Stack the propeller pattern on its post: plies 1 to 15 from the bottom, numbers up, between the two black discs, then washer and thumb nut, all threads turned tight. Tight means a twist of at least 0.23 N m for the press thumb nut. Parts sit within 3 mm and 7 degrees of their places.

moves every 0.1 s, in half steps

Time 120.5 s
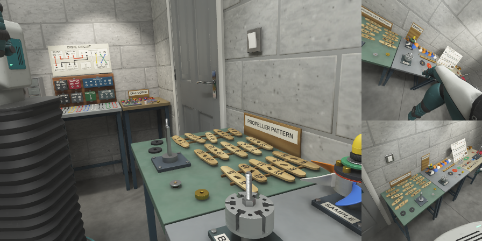C513 R436494321500600500600500494096t515488623i521606624m504606625r487607622l472604602e350486351

R498496504
R498492504
R498478504e502486501
R497460503e501468503
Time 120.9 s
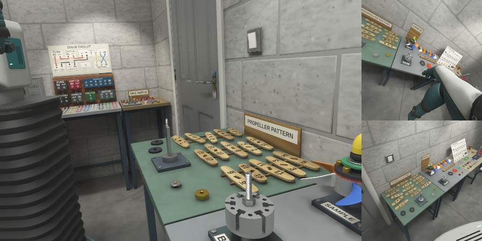C513 R436493321500600500600500494096t515488623i521606624m504606625r487607622l472604602e350486351

R497442501e507454505
R498438504e517456507
R500438504e518458508
R499444502e511456505
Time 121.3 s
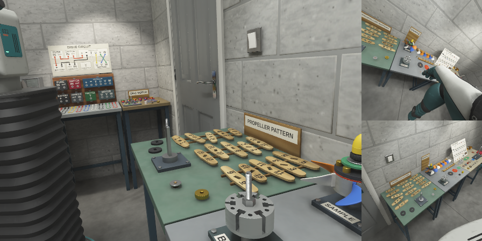C513 R436482321500600500600500494096t515488623i521606624m504606625r487607622l472604602e353477352

R501452503e505456504
R499452502e503454503
R498452504e504454502
R498458504e497456501
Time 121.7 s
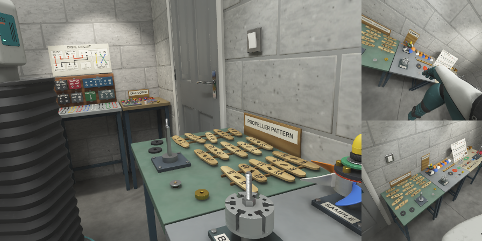C513 R436471321500600500600500494096t515488623i521606624m504606625r487607622l472604602e354468353

R500472504e492464499
hold
hold
hold
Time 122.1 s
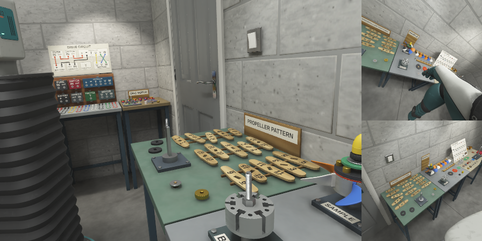C513 R436470321500600500600500494096t515488623i521606624m504606625r487607622l472604602e352463353

R497496501
hold
R498496506
R502506522500494500500
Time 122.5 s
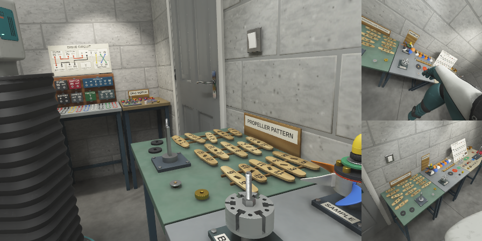C513 R436470321500600500600500494096t515488623i521606624m504606625r487607622l472604602e352464353

R507520540503488499500
R512538566506478500500
R515552584509472499500
R511558598511466500500
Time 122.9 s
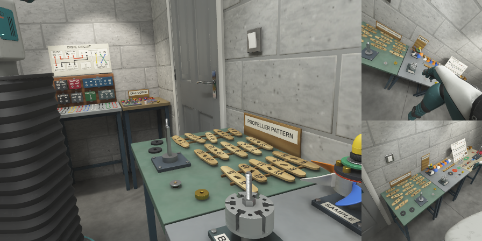C513 R438477332500600503600500507096t515488623i521606624m504606625r487607622l472604602e347464352

R508558601511464500500
R502554603510462502500
R500554604510462502500
R495552604510464502500
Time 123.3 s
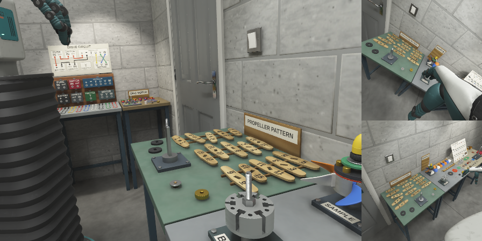C513 R439490354496599510594500534096t515488623i521606624m504606625r487607622l472604602e344467352

R493552605509466504500
R490552606509466504500
R490552606510466506500
R488552606508468506500
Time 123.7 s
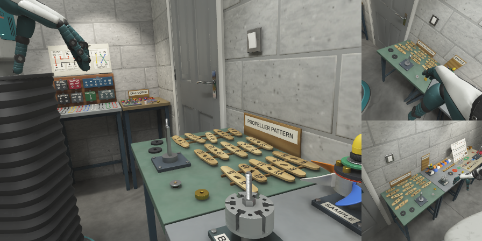C513 R437499372491599514585500552096t515488623i521606624m504606625r487607622l472604602e346476355

R489550604508470506500
R488544590506478502500
R490534572504486502500
R493518543
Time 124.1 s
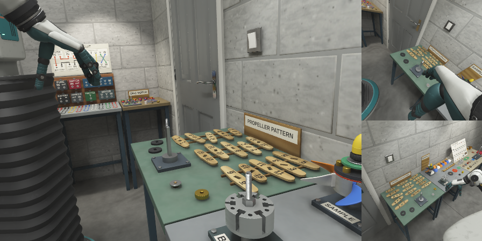C513 R435509390486598516575500566096t515488623i521606624m504606625r487607622l472604602e350489362

hold
hold
hold
hold
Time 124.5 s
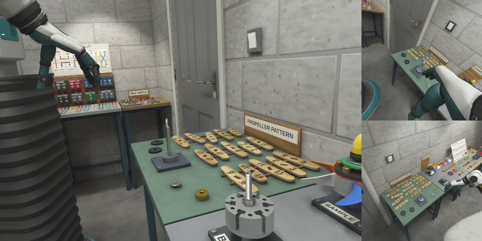C513 R434510391486598516575500566096t515488623i521606624m504606625r487607622l472604602e350491364

hold
R500494504
hold
hold
R498496504
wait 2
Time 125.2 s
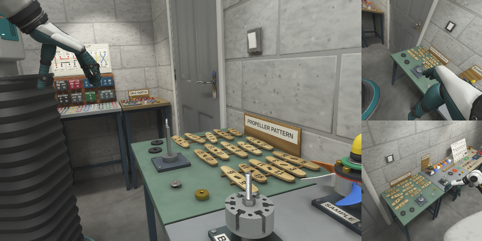C513 R434509391486598516575500566096t515488623i521606624m504606625r487607622l472604602e350491364

hold
Ri498500500m500487500r500495501
Ri496500500m500461491r500472499l501485506
Ri495500500m501444468r501440477l505454502
Rm502454454r502442452l507437477
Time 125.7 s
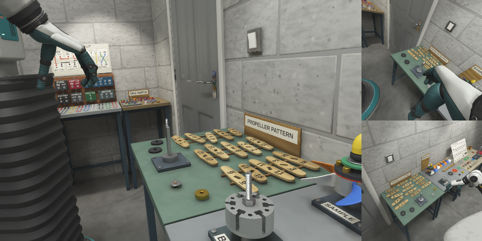C513 R434509391486598516575500566083t515488623i517606624m504566615r485573619l473585609e350491364

Ri498500500m502477460r505467448l506453454
Rm501494479r503492468l504482458
Rr500499492l500499479
Rr500500498l501500496
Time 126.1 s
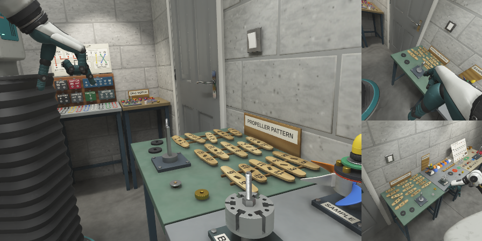C513 R434509391486598516575500566072t515488623i516605624m506544575r491540569l478539562e350491364

Rr499500498l501500497 B500499501
B501497506
Rl500501498 B503493515
B505488524
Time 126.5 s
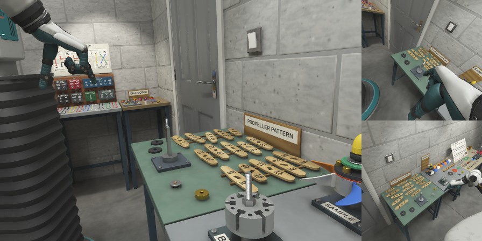C513 R436509392486598516574500567072t515488623i515605624m506544575r490540567l479539560e352491363

B507483533
B508479541
B510475550
B512472557
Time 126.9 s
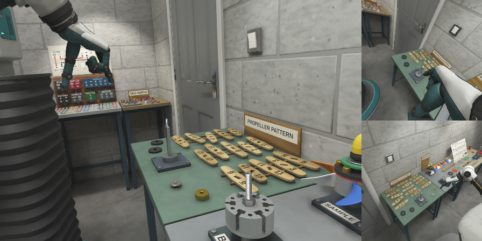C513 R448509396484598514566500575072t515488623i515605624m506544575r490540567l479539560e368490357

B514469564
B515467569
B516463575
B517461579
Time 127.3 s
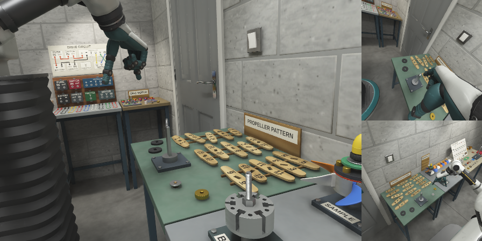C513 R464509405482598511553500585072t515488623i515606624m506544575r490540567l479539560e396491353

B518460582
B519459586
B519458587
B519457588
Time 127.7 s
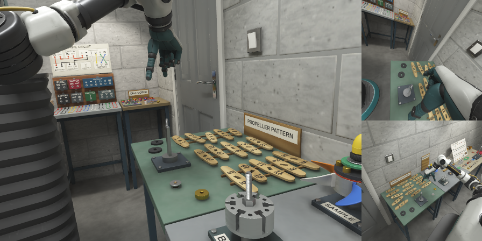C513 R487509423480598506528500596072t515488623i515606624m506544575r490540567l479539560e432491355

B520458587
B519459585
B518460581
B517461579
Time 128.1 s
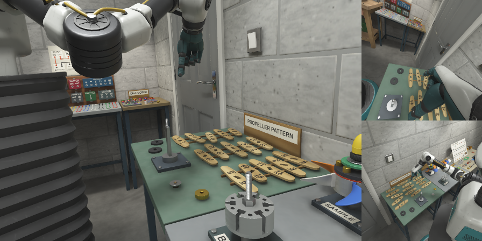C513 R502509443479598502507500600072t515488623i515606624m506544575r490540567l479539560e466491366

B516464575
B515467569
B514469563
B512472557
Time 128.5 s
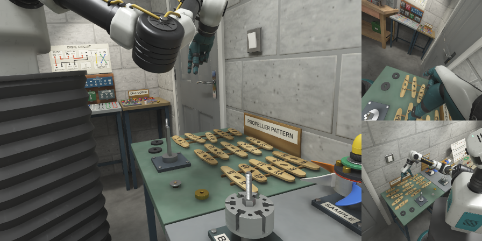C513 R512509467479598497484500599072t515488623i515606624m506544575r490540567l479539560e492491381

B510475550
B508480541
B507483533
B505488524
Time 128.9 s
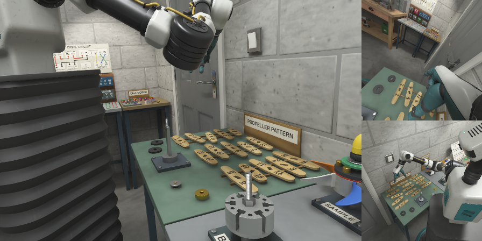C513 R516509481479598494471500596072t515488623i515606624m506544575r490540567l479539560e506491393

B503492516
hold
hold
hold
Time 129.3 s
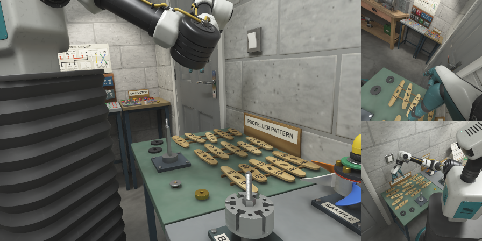C513 R516509484480598493469500595072t515488623i515606624m506544575r490540567l479539560e509491395

R484518502500498500500t500511501i500489501 B500500501
R471544507499496502500
R454572511499492502500t500513501i500487500
R442588515499488502500t500510497i499487490
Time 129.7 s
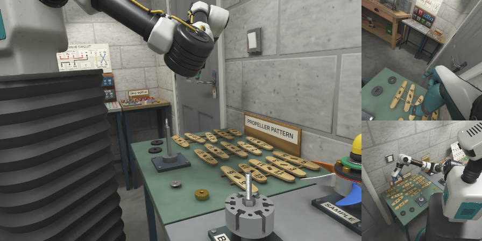C513 R511517485479598493466500594054t515499624i516593625m506544575r490540567l479539560e505497397

R433596515498484504500t500511490i500493494
R430598516498480506500t500506493i500496492
R430600516498478506500t500502495
R430600516498474506500t500502499i500498499
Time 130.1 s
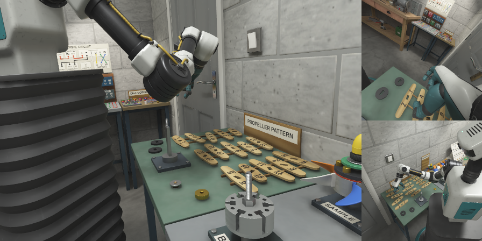C513 R498536488477597489455500589040t515509617i515584616m506544575r490540567l479539560e489513405

R432598517496472505500t498501498i500499499
R432598517496472505500t499501497
R432598517496474505500t500500498i500500499
R432600517496474505500
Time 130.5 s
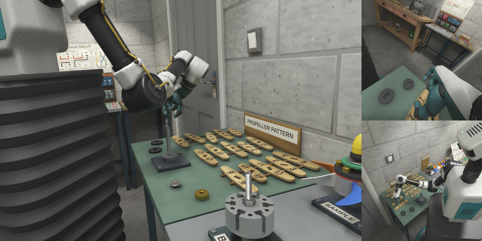C513 R485556491476595482439500579037t514511614i515583615m506544575r490540567l479539560e472522416

R432598517496476505500
R435596516497478503500
R443580513497482503500
R457562510497486501500
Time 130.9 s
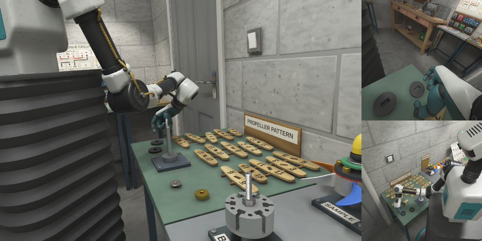C513 R473575493476594475428500569038t515511614i515583615m506544575r490540567l479539560e460524426

R475534507
R488514502500496500500
hold
hold
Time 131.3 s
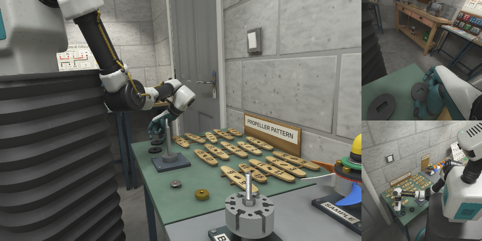C513 R470580494476593474425500566038t515511614i515583615m506544575r490540567l479539560e458524429

hold
hold
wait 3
R498504499
R498508499
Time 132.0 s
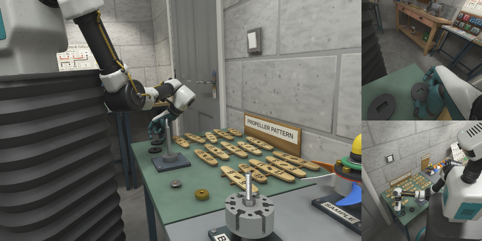C513 R470580494476594474425500566038t515511614i515583615m506544575r490540567l479539560e458524429

R497512501
R497512501
R497512501
R498510499t500502496i500497495
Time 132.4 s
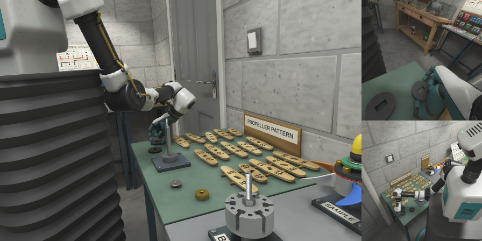C513 R470583494476594474425500566038t516511614i515583615m506544575r490540567l479539560e458523430

R496510498t500502500i500498500m500500499r500501499
R493514495t499506499i500495499m500500497r500500497l500500498
R493510497500500500500t499507499i500494499l501500497
R493512495m500500497r500500497
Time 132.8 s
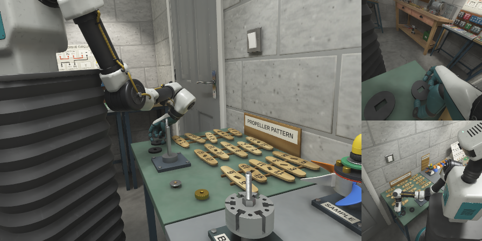C513 R470584494477594474425500566034t517513611i515579612m506544572r490540564l479539558e458523430

Rm500500497r500500497l501501497
Ri501496499m500500497r500500497
Rm500500497r500500497l500500498
Rm500500497r500500497l500500498
hold
Rt498506499i500496499m500500497r500501497l500501498
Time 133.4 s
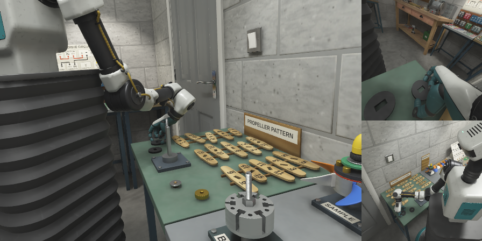C513 R470584494477594474425500566033t517513610i516578611m506544567r490540559l479540554e457523430

R495506496
R496500494m500500497l500501498
R498492490
R501484487t500506499i501495498m500501498r500501499l500501499
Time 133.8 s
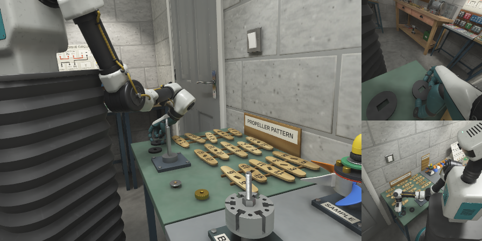C513 R470584493477594473425500566032t515514610i515579611m506544564r490541557l478541552e457524429

R502476484
R509464469
R515452450497500501500r500502499
R520438432
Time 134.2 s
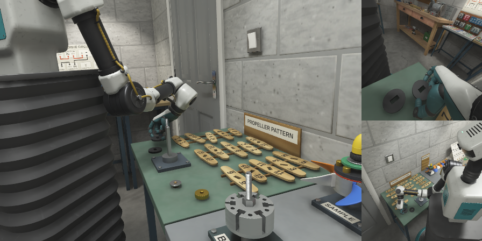C513 R472576486477593473425500566032t516514609i516578610m506545563r490542556l478542551e459525422

R522434427497502503500
R519442434
R515456450
R508474471
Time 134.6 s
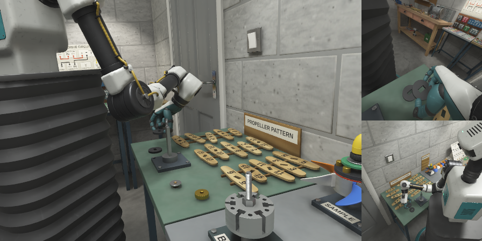C513 R476567475476593473426500567032t516514609i516578610m506545563r490543556l478542551e466525407

hold
hold
hold
R497498501
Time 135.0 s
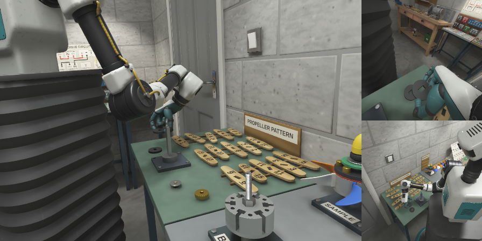C513 R476566474475593472426500567032t516514609i516578610m506545563r490543556l478542551e467524406

hold
B497496502
B493493504
Rt501505499 B492492505
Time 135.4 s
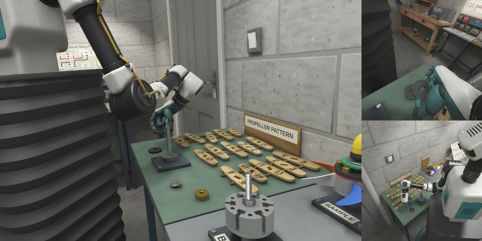C513 R476566473475593472425500567032t516514609i516578610m506545563r490543556l478542551e468524404

hold
hold
Ri500496500
hold
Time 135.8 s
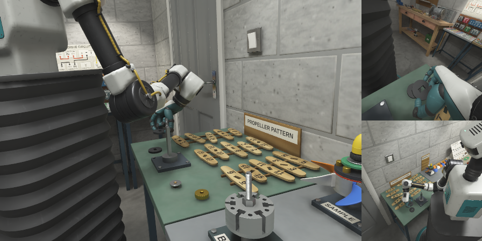C513 R477566471476593472425500566033t516514609i516578610m506545563r490543556l478542551e468524403

hold
hold
hold
hold
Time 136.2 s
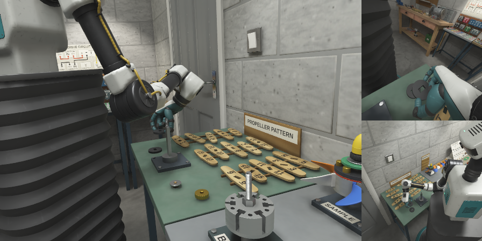C513 R477566471475593472425500566032t516515609i515579610m506545563r490543556l478542551e469524403

hold
hold
R503478488
R510456470
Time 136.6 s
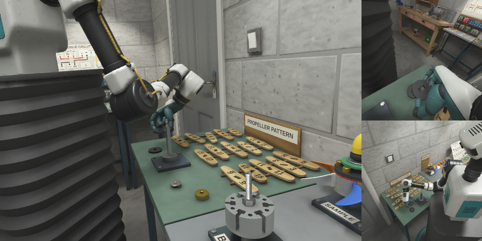C513 R477565471475593472425500566032t516515609i515579610m506545563r490543556l478542551e469524402

R520432448500502500500
R523418434499504502500
R524414428497502503500
R522418427497498503500
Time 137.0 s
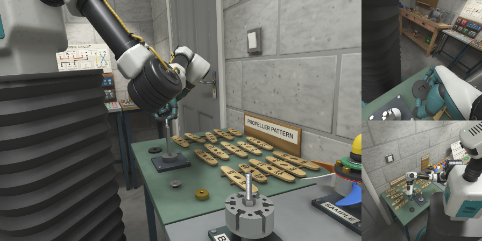C513 R482549457475593472426501567032t516515609i515579610m506545563r490543556l478542551e486514385

R517438429497498503500
R514460430497498503500
R513478432
R516494435
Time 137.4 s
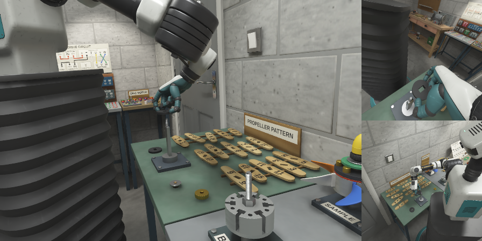C513 R485542445474592470425501566032t516515609i515579610m506545563r490543556l478542551e504488369

R515504443
R510508465
R504504486
hold
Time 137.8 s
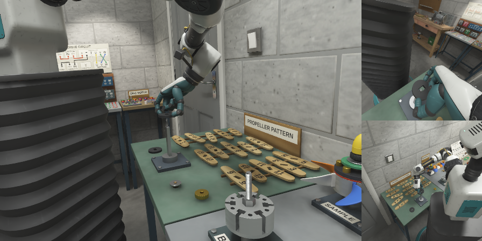C513 R487543437474592470425500566032t516515609i515579610m506545563r490543556l478542551e513466366

hold
hold
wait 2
R498498504
hold
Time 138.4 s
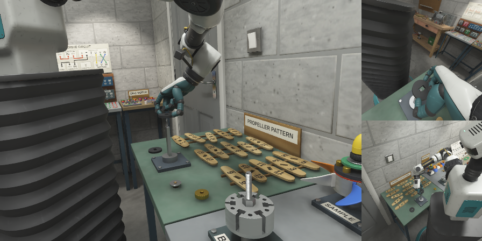C513 R487544437474592470425500566032t516515609i515579610m506545563r490543556l478542551e513467366

hold
hold
R497504503501498498500
R497508503503498497500
R495512502
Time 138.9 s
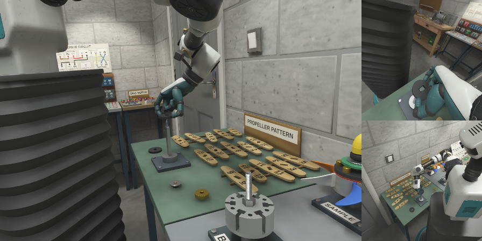C513 R487545437475592470425500566032t516515609i515579610m506545563r490543556l478542551e512469366

R497514501
R497524503
R498532504
R497530501
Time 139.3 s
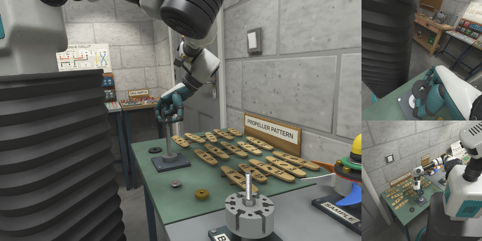C513 R487549437475592471424500566032t516515609i515579610m506545563r490543556l478542551e507479364

R499522502
R499518502
R498522504
R497528501
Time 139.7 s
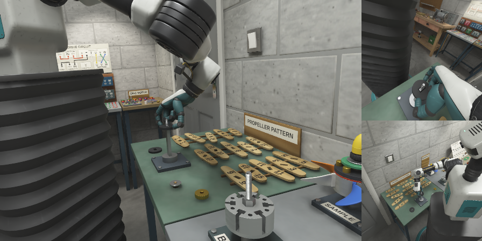C513 R487554437475592471424500566032t516514609i515579610m506545563r490543556l478542551e502487364

R497538501
R499550502t501505499i500495498
R498558504
R498562504
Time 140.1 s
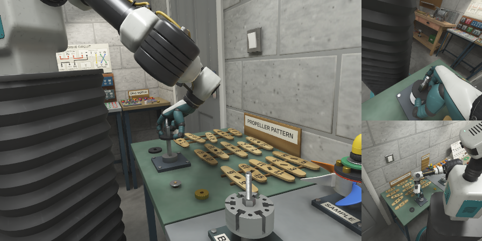C513 R487563437475592471425500566032t517514609i515579610m506545563r490543556l478542551e493499366

R497562501i500495499
R497556501
R497546501
R498528504
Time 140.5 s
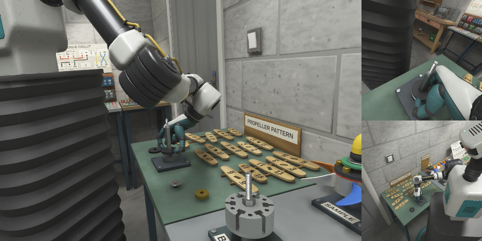C513 R487575437475592471425500566032t517514609i516578610m506545563r490543556l478542551e485509370

R499514502t500504500i500497500
R499502502t500501500i500499500
R501496503t500499502i500501502
R500492504t500497504i500503505
